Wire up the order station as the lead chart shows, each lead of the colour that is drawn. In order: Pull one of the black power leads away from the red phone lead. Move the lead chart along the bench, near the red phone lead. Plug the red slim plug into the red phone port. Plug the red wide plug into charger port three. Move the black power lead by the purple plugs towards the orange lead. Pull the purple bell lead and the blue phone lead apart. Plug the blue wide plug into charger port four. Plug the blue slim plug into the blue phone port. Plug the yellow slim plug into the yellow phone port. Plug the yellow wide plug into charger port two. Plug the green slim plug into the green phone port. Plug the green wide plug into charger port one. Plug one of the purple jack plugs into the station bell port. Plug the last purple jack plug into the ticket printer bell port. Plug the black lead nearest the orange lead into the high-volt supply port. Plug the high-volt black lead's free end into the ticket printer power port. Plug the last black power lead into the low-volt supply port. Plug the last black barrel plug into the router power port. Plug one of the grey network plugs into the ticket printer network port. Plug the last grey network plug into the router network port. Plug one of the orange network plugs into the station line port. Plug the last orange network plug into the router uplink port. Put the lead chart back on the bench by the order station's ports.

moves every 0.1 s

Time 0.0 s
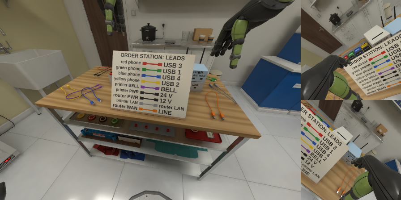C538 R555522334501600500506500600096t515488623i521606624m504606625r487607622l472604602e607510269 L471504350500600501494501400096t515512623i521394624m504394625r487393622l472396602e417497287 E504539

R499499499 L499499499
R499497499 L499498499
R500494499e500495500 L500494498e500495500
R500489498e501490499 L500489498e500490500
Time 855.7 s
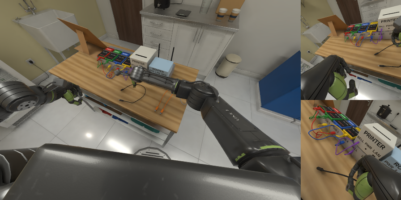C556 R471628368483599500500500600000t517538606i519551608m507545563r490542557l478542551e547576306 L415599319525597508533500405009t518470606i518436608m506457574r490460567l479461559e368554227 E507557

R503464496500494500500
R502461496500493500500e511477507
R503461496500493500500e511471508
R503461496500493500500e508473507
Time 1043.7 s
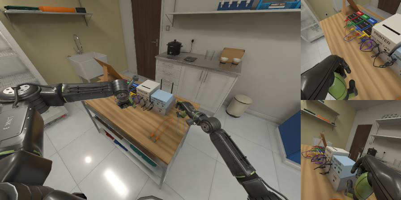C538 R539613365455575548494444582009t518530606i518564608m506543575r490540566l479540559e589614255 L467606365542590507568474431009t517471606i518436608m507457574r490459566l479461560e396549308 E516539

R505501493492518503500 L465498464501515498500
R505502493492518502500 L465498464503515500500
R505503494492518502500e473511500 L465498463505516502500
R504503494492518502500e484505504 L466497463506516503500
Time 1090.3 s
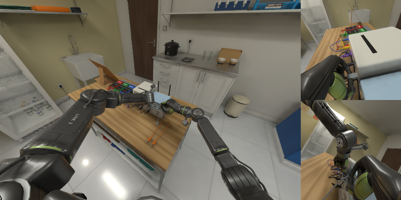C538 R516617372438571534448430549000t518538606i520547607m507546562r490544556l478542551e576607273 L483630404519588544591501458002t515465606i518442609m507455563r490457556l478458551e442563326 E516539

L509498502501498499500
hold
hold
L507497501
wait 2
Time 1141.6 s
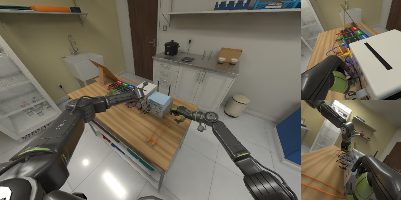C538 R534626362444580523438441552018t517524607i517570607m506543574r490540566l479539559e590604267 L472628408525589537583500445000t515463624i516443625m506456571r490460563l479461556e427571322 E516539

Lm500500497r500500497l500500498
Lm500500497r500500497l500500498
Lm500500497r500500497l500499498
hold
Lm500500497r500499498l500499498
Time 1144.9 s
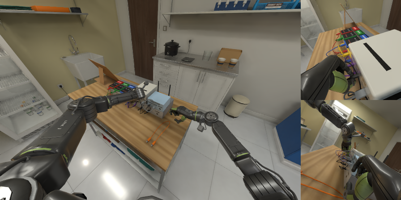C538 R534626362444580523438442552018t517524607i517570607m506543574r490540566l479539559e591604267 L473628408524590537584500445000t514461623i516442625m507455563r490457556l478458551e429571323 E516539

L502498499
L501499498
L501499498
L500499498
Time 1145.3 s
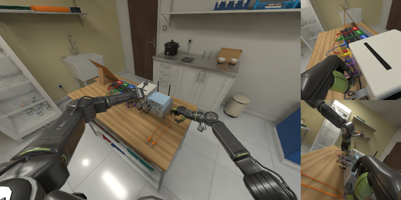C538 R534626362444580523438441552018t517524607i517570607m506543574r490540566l479539559e590604267 L472628408525590537583500445000t515462623i516443625m507455563r490457556l478458551e427571322 E516539

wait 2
L501499499t504480492i504522490
Lt501493498i501508498
Lt500501500i500499500
Lt500503500i499497500
L501499499t500505500i499496500
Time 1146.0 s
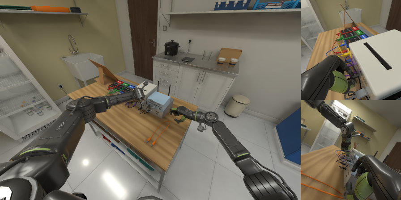C538 R534626362444580523438442552018t517524607i517570607m506543574r490540566l479539559e591604267 L472628408525589537583500445001t515464624i516440625m507455563r490457556l478458551e427571322 E516539

Lt500508500i499494500m500502503r500502504l501502502
Lm500501503r500501504l501503503
Lt500503501i500498500m500501507r500502507l500502506
Lm500500504
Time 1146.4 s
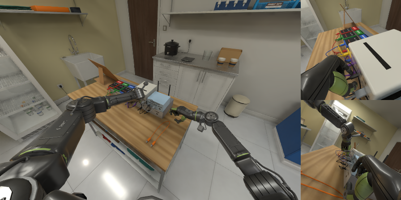C538 R534626362444580523438441552018t517524607i517570607m506543574r490540566l479539559e590604267 L472628408525589537583500445011t515471624i515435625m507456567r490459561l479461555e427571322 E516539

L499495498r500500503l500500503
L498492496m499500502r500500502l501500502
L498490495r500500502e497493501
L497489495m500500502l500500502
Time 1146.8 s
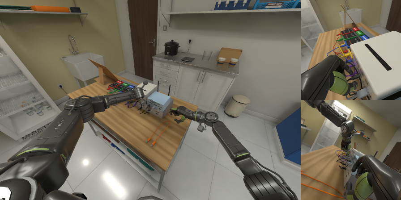C538 R534626362444580523438441552018t517524607i517570607m506543574r490540566l479539559e590604267 L472626407525589537583500445010t515471625i515435625m506457570r490460565l479461558e425570322 E516539

L496487494m500500502r500500501l500500501
L496487493m500500502
L496486493m500500502
L497488494m500500502
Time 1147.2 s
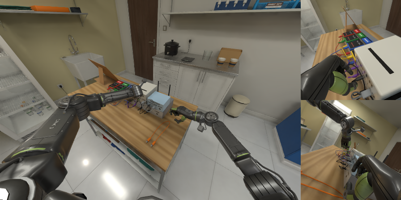C538 R534626362444580523438441552018t517524607i517570607m506543574r490540566l479539559e591604267 L470620404525589537583500445010t515471625i515435625m506457572r490459566l479461559e422567321 E516539

L499493496
hold
hold
R498500498499501498500t500505500i500495500 L498488496
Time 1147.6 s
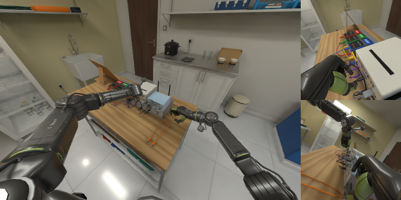C538 R534626362444580523438442552018t517524607i517570607m506543574r490540566l479539559e591604267 L469619404525589537583500445010t515471625i515435625m506457574r490459566l479461559e421567321 E516539

R496502497497501496500 L496477492
R495503495495500494500 L494470489500501500500
R494503495494500493500t500500499i500499499 L492470486499502500500
R493504496493501492500t500505497i501493497m500500498r500500498l500501498 L487476478497504499500e476486491
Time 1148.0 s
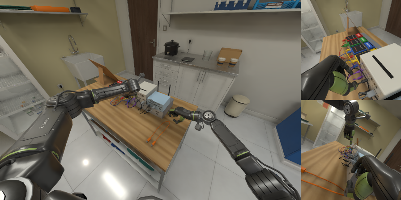C538 R532628360451585518434450556011t517529606i517565607m506543574r490540566l479539559e592601268 L467608400525590536582500443009t515471625i515435625m506457574r490459566l479461559e415562319 E516539

R492506495493501491500t500499499i500498499m501500500r499500500l501500500 L482484468496508498500
R491507495492500491500t501505498i501493498m500500498r500500498l500500499 L477492459495511498500
R490508495492500491500t500499502i499503502m500500501r500500501l500500501 L474497454495513498500
R491509495492500491500l500500501 L473500452496514498500
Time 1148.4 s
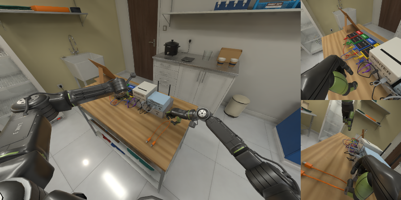C538 R529632358463593508429467562005t518532605i518560606m506543573r490540565l479539559e592597272 L458604383532591527573494432009t515471625i515435625m506457574r490459566l479461559e397559309 E516539

R493510496493500492500 L474500451497515499500
R494511497494501493500 L475500451498515500500
R495511497495501493500t500499500 L476500451499515502500
R496511497495500494500 L475500450500516503500
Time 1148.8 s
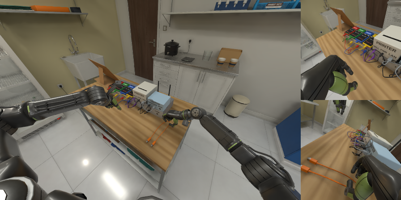C538 R527638357475597499426481565009t517530606i518565608m506543574r490540566l479539560e590595276 L447604362537592517557493418009t515471625i515435625m506457574r490459566l479461559e380557289 E516539

R496511497496500495500 L476500451500516504500
R495512497496500495500 L476499452501517505500
R496512498496500495500 L476499452501517506500
R496511498496500495500 L478499455500516507500e487490443
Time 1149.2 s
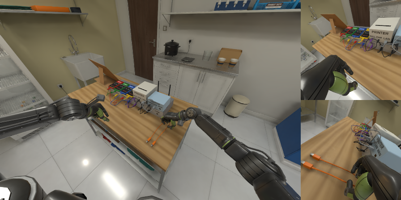C538 R525644356482598492425491566009t517529606i518565608m506543574r490540566l479539560e586594279 L436605341533594510535498406009t515471625i515435625m506457574r490459566l479461559e370551264 E516539

R497510498497501496500 L481500461499515507500
R497510499497501496500 L486499470500512505500
R498509499497500497500 L491500479500508504500
R499504499499500498500 L496499489
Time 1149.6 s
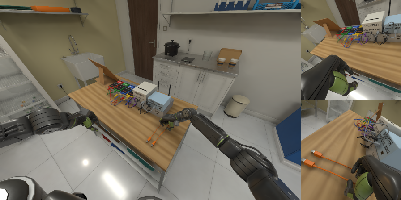C538 R524648356488598488425499567009t517529606i517565608m506543574r490540566l479539560e582594281 L429605328526597505518500402009t515471625i515435625m506457574r490459566l479461559e368548246 E516539

R500501499
hold
hold
hold
Lt500504500i499494501
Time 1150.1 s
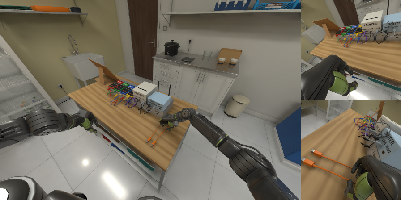C538 R524649356489599488426500567009t517529606i517565608m506543574r490540566l479539560e582594281 L429605327525597505518500402009t515471625i515435625m506457574r490459566l479461559e368548245 E516539

Lt500517502i499481502
Lt500531501i500469500
Lt500535498i500468497
Lt500525496i501478496
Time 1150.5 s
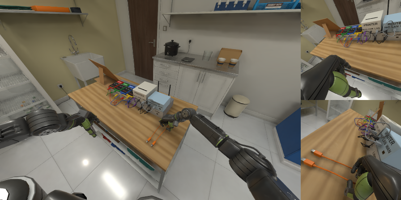C538 R524649356489599488426500567009t517529606i517565608m506543574r490540566l479539560e582594281 L429605327525597505518500402054t515499626i515405626m506457574r490459566l479461559e368548245 E516539

hold
hold
hold
hold
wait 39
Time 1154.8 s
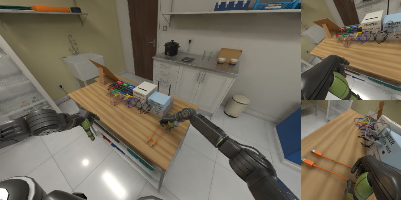C538 R524649356489599488426500567009t517529606i517565608m506543574r490540566l479539560e582594281 L429605327525597505518500402071t515512623i515394624m506457574r490459566l479461559e368548245 E516539

R500503499500497500500
R500507499500495500500
R500509500500495500500
R500509500500495500500
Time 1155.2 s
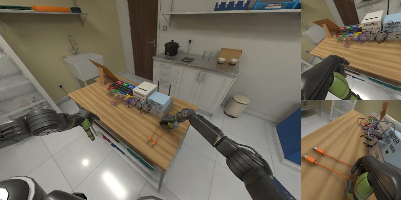C538 R524652356489599487422500562009t517529606i517565608m506543574r490540566l479539560e579594282 L429605327525597505518500402071t515512623i515394624m506457574r490459566l479461559e368548245 E516539

R500510499
R500509499
R501508499
R501507499
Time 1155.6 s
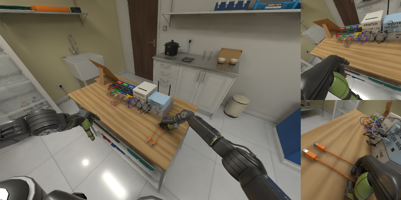C538 R524656357490599486420500560009t517529606i517565608m506543574r490540566l479539560e577595282 L429605327525597505518500402071t515512623i515394624m506457574r490459566l479461559e368548245 E516539

Re498498502
R501502498500499500500
hold
hold
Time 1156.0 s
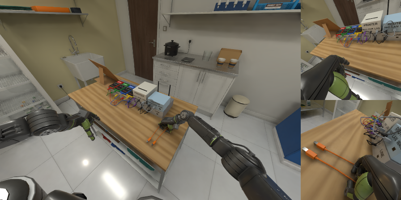C538 R524657357490599486420500560009t518530606i518565608m506543574r490540566l479539560e576595283 L429605327525597505518500402071t515512623i515394624m506457574r490459566l479461559e368548245 E516539

hold
hold
Rt500499501
hold
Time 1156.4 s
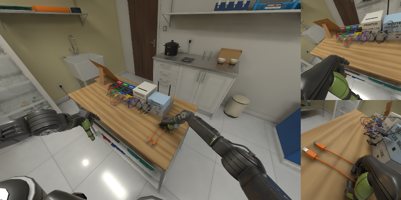C538 R524657357490599486420500560009t518530606i518565608m506543574r490540566l479539560e576595283 L429605327525597505518500402071t515512623i515394624m506457574r490459566l479461559e368548245 E516539

hold
Rt500499502
hold
Rt500501501i500498500
